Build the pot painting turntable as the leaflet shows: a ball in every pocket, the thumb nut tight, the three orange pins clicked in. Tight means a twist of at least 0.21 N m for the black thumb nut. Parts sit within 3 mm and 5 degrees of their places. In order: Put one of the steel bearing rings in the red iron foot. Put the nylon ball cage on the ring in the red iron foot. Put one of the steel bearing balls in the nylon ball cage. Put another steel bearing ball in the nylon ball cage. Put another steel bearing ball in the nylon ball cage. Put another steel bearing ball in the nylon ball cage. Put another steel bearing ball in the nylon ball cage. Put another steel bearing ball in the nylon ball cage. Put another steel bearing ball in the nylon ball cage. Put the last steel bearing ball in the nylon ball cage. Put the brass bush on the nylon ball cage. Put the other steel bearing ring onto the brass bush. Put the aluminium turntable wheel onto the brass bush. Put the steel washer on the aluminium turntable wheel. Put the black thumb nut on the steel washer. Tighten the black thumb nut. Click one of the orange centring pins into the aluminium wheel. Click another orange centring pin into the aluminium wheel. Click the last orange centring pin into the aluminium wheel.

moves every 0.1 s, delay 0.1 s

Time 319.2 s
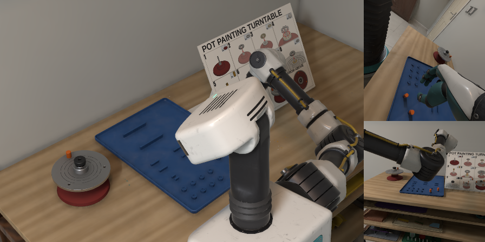C538 R540760573500600500412500452025t515527624i524567625m506567626r490540566l478539560e595727519

hold
hold
hold
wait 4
R500509498i500499500m500499500
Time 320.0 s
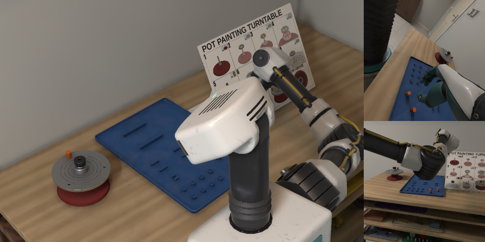C538 R540760573500600500413500452025t515527624i524567625m506567626r490540566l478539560e595727519

R500521498
R500534498
R499540499
R499538498
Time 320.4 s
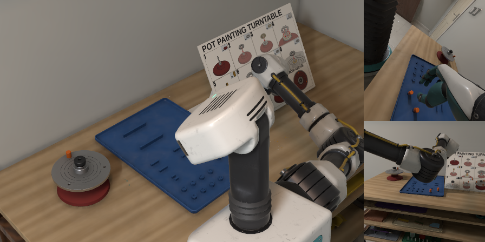C538 R540769573500600500413500452024t515527624i524566625m506566626r490540566l478539560e594732517

R499531498
R500523498
R500519498
R500515498
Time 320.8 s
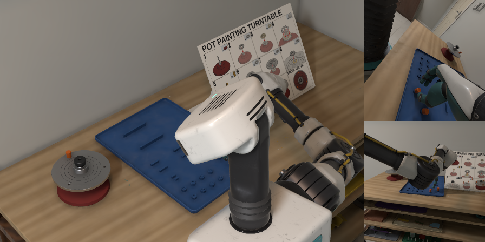C538 R540783573500600500413500452024t515527624i524566625m506566626r490540566l478539560e592737516

R500512499
hold
hold
R500498498
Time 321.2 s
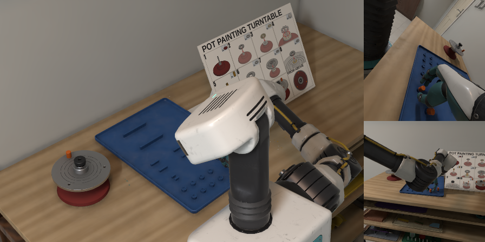C538 R540786573500600500413500452024t515527624i524566625m506566626r490540566l478539560e590739515

hold
hold
Rt500505500i500495500m500494500
hold
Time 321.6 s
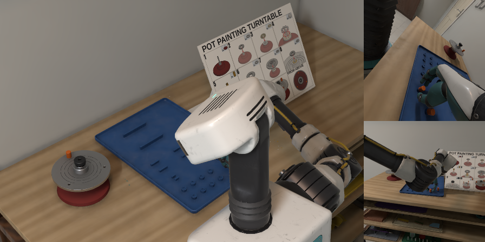C538 R540786573500600500413500452020t515529624i524564625m506564626r490540566l478539560e591739515

Ri500495500m500494499
Rt500504500i500495500m500494499
Rt500504500i500495500m500494500
Rt500504500i500495500
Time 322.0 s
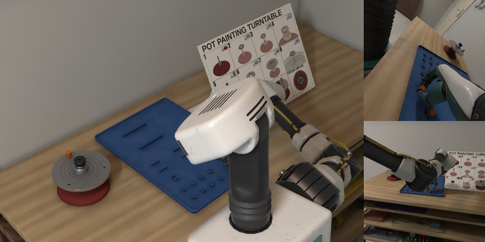C538 R540786573500600500413500452010t515533624i524559626m506557625r490540566l478539560e591739515

Rt500499500i500495500m500501500
Rt500499500i500495500m500501499
Rt500502499i500498499m500498499
Rt501510498i499498499m500495499r500500499l500500499
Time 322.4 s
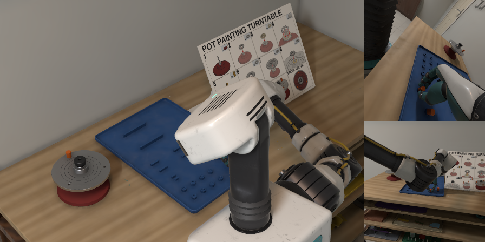C538 R540786573500600500413500452008t515532625i524555626m506557625r490540566l478539560e591739515

Rt501513496i499498498m500494498r500500497l501500497
Rt501513496i499496498m500494497
Ri499495498m499493497r500500497l501501497
Ri499494498r500500497l501501497
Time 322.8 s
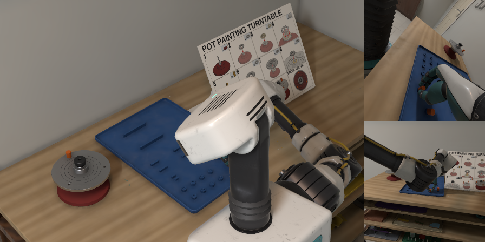C538 R540786573500600500413500452006t515535624i524555625m507556625r490540563l479539557e591739515

Rr500500497
Rm500493497r500500497l500500498
Rr500500497l500500498
R500496499
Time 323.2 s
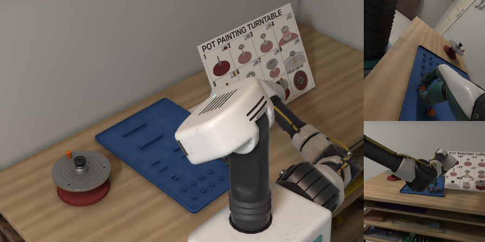C538 R540786573500600500413500452005t516535624i524555625m506556626r490540560l479540554e591739515

R500486499t500512496r500501497l500501498
R500473499
R499458498500502500500m500492496
R496450498500503500500r499501499l500501499
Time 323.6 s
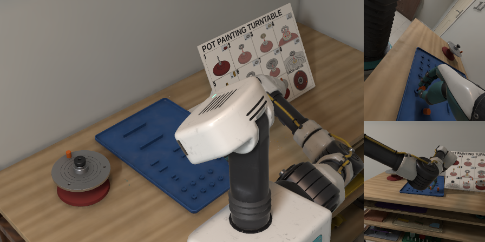C538 R539778573500600500412500452005t516535624i524555625m506556626r490541557l479541552e593735516

R486448496500506500500
R473452494500507500500
R459465492500508500500m499492496r500502499
R448478491500507500500
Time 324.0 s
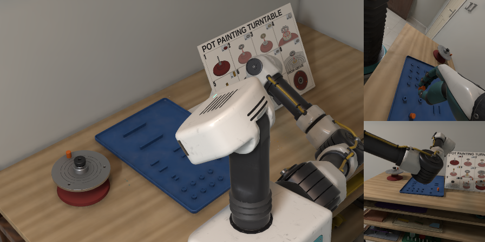C538 R530760572501600500408501460005t516535624i524555625m507556625r490542556l478542551e591731519

R442490490500507501500
R441496489500507500500
R441498489500507500500
R440498489500506500500
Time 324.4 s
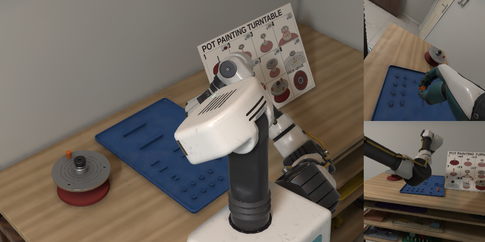C538 R508758568500600499405500469005t516535624i524555625m507556625r490543556l478542551e570743519

R441498489501506500500t501513496m499491496
R441498489501506500500t501514496i498494498
R442498489501507500500t501515495m499490495
R441498489500507500500
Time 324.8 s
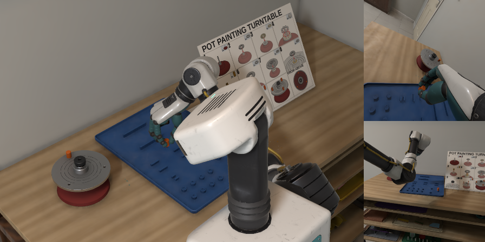C538 R485758564500600500403500477005t516535624i524555625m506556625r490543556l478542551e545748515

R441499489500506500500i498493497
R441498489501506500500
R443498489501506500500
R446498490501506500500
